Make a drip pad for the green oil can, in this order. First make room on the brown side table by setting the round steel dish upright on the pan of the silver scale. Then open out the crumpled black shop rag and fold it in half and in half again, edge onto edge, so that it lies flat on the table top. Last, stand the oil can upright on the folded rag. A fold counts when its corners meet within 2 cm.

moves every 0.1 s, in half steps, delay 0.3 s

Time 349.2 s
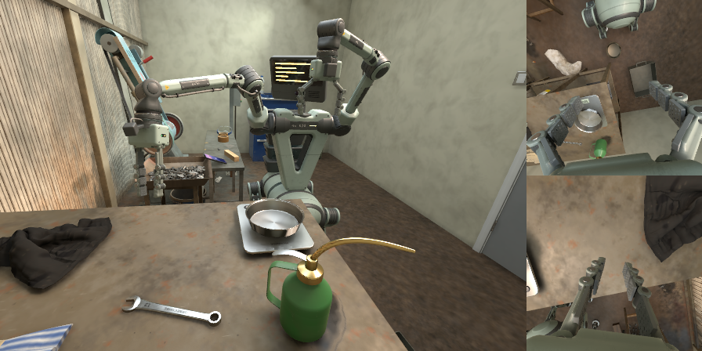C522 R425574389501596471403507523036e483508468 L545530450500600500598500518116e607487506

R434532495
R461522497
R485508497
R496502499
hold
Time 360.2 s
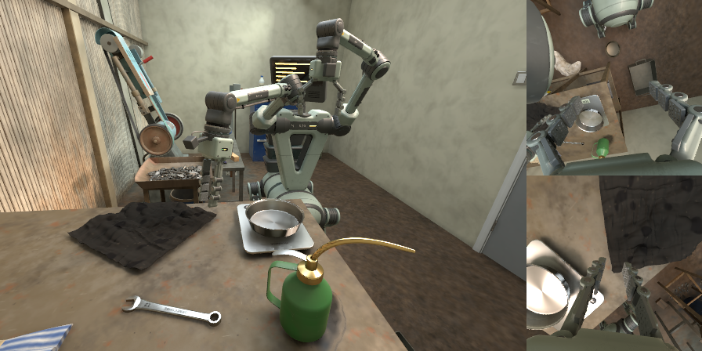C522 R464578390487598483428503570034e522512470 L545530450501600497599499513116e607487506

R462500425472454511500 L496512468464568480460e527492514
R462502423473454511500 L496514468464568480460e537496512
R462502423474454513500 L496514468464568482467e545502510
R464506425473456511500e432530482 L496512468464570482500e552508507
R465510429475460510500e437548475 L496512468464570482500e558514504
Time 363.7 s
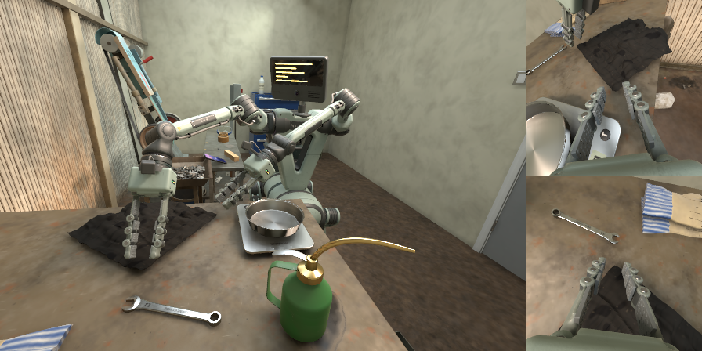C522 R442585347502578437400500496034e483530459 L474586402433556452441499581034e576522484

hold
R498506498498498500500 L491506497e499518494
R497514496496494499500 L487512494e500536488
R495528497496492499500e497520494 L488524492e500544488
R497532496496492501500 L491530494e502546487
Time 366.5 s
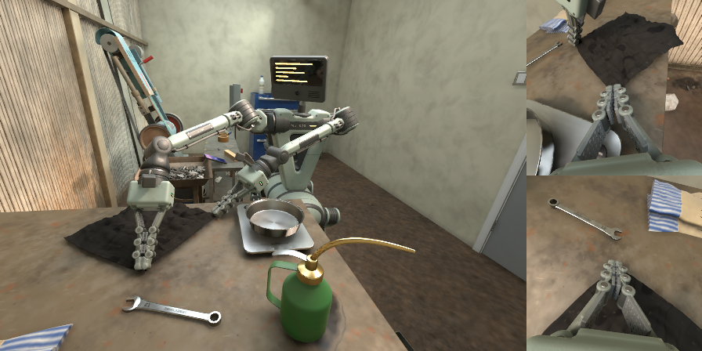C522 R441592346506575434400500490000e482534458 L470593399433556451441500580001e577537479

R500478500 L500478500
R500488500 L500488500
hold
hold
R500500500500500500540
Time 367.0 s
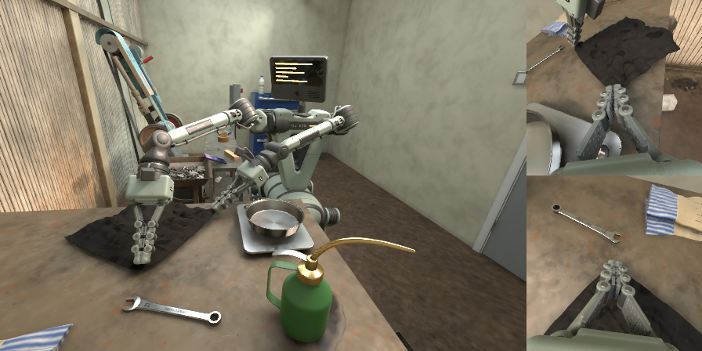C522 R441589346506575434400500490000e482533458 L470589399433556451441500581001e577536479

R500500500500500500540
R500500500500500500540
R500500500500500500540
R500500500500500500540
R500500500500500500531
hold
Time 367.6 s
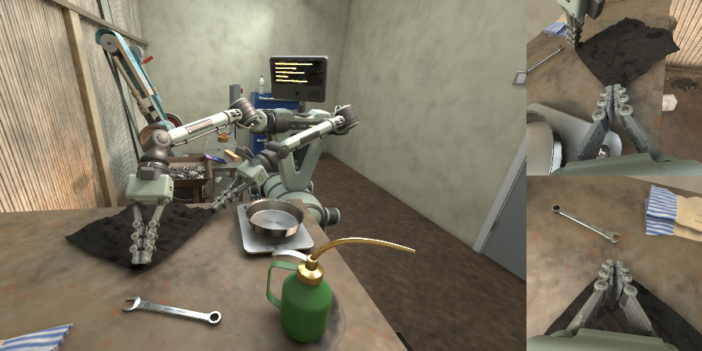C522 R441589346506575434400500490009e482533458 L470589399433556451441500581001e577535479

hold
hold
hold
R498502500498498500516
R496504501496494501500
R494508499496492499500e490512500
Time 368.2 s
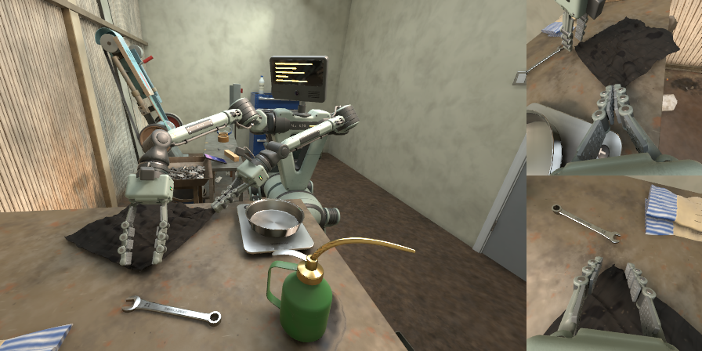C522 R441589346506575434400500490046e482533458 L470589399433556451441500581001e577535479

R496514499496494499500e495516497
R498522500
R500520500
R500512500
R498506500
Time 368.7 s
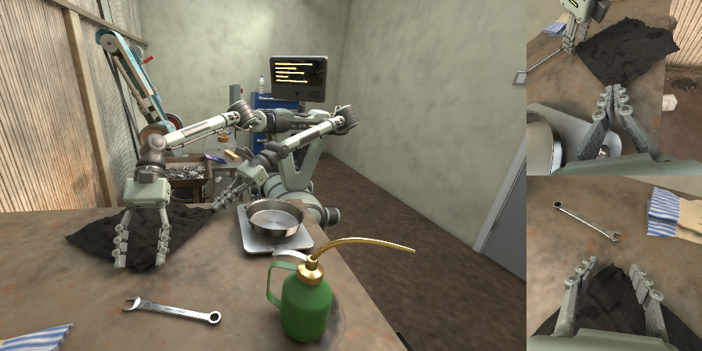C522 R440591346510573432401500485062e481535458 L470589399433556451441500581001e577536479

hold
R498506500502500500460
R500506500502500500490
R500506500500500500490
R500506500500500500490
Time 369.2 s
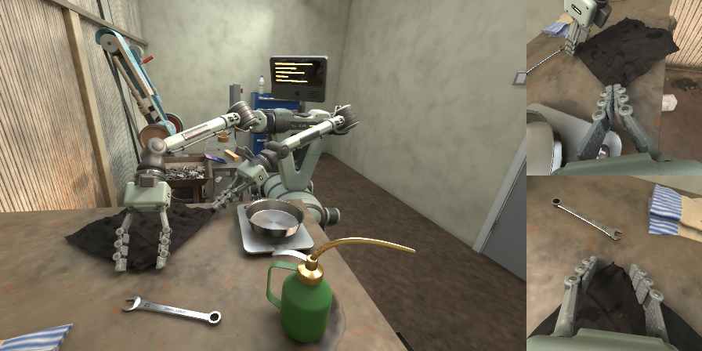C522 R440593346510573432401500486062e481536458 L470589399433556451441500581001e577535479

R498506500502500500490
R498508500502500500490
R498508500502500500490
R500508500502500500490
R500508500500500500490
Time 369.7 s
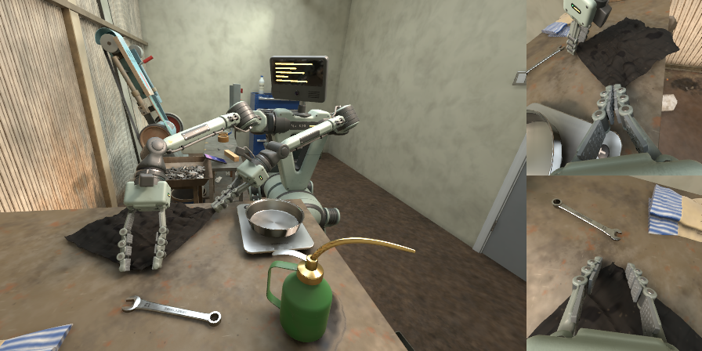C522 R440592346510573432401500485047e480536458 L470589399433556451441500581001e577536479

R500508500500500500490
R500508500502500500490
hold
R500508500502500500490
R502508500502500500490
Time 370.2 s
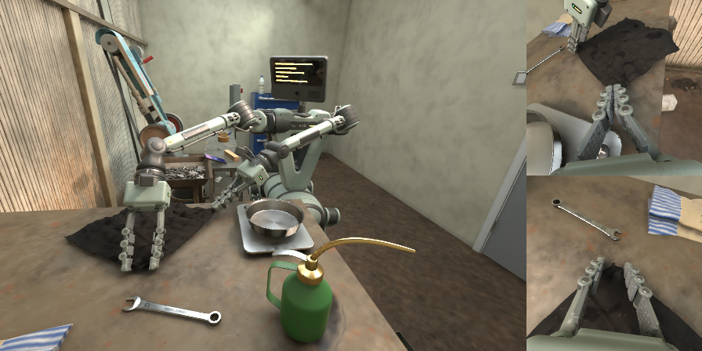C522 R440592346510572432401500485038e481535458 L470589399433556451441500581001e577536479

R502508500502500500490
R502508500502500500490
hold
R500508500500500500490
R500508500500500500491
R498508500500500500493
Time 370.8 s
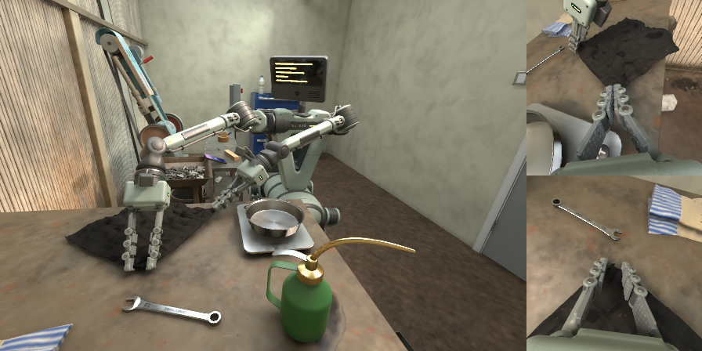C522 R440592346510573432401500485024e480536458 L470589399433556451441500581001e577536479

R498508500500500500495
R498506500
hold
hold
hold
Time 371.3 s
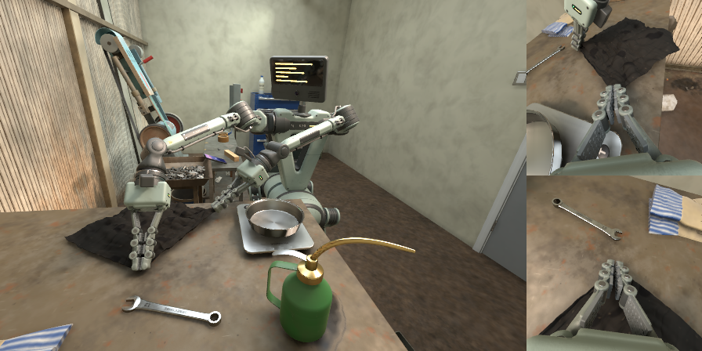C522 R440593346510572432401500485002e481535458 L470589399433556451441500581001e577536479

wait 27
Le506508497
Le510524490
Le514532489
Le514536489
Le517542491
Le510546490
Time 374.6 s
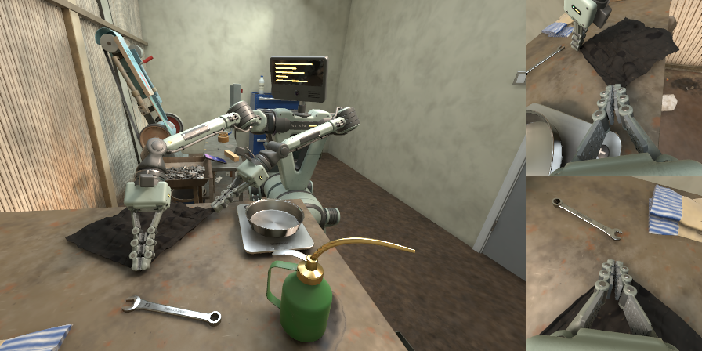C522 R440593346510572432401500485002e481535458 L470589399433556451441500581001e578538478

Le511548494
Le505548495
Re500506498 Le502552498
R498504500502502502500 Le502550502
R498498500501504506500 L502494498496500499500
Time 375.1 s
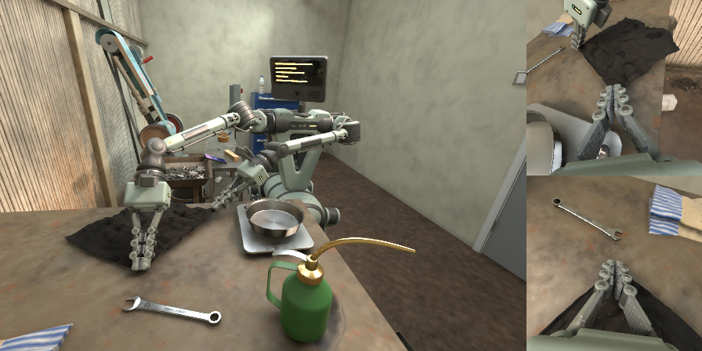C522 R440593346510572432401500485002e481535458 L470589399433556451441500581001e582549476

R498486500496508513500 L502488498494502499500e504506499
R498462500492514524500 L503474493489504498500e508496501
R498438502488522535500 L506462491483506497500
R497420505487528539500 L510444488475510494500
R491410504486530537500 L511432484466512490500
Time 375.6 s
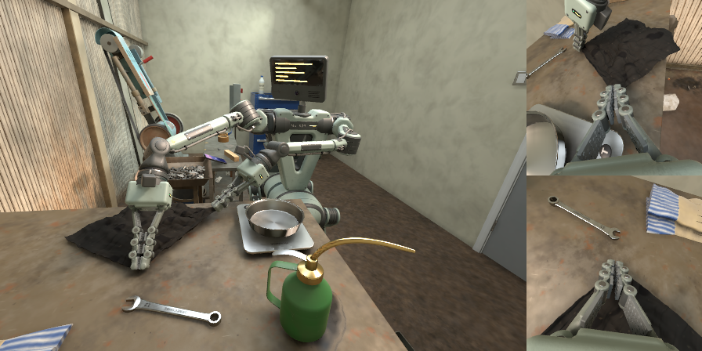C522 R440592346505572431401495488002e485534458 L470588399433555450441502581001e583558476

R486410502486524525500 L513426481457516487500
R484416503487518508500 L513424481452520484500
R480424504489512494500 L513428481450518480500
R482430503491508485500 L511432482447518479500
R481434505492508479500 L513434481447516479500
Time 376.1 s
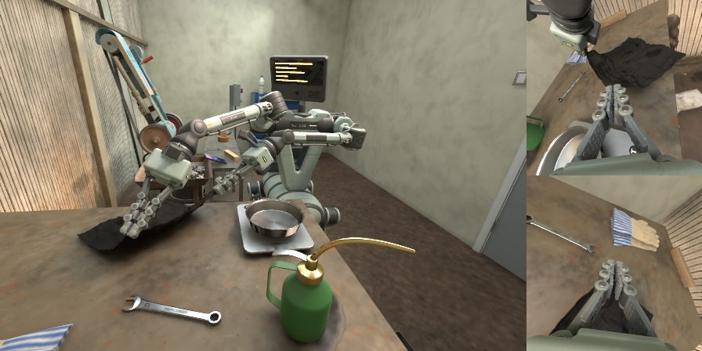C522 R438571347468560426407466513002e508526460 L473572395431545443451529582001e587552475

R484434503490506477500 L515434479449514479500
R485434507490506475500 L515434479449512479500
R485432509488510476500 L516434475447510477500
R486430513488512476500 L519434472447506477500
R487428517488514476500 L521432470449502477500
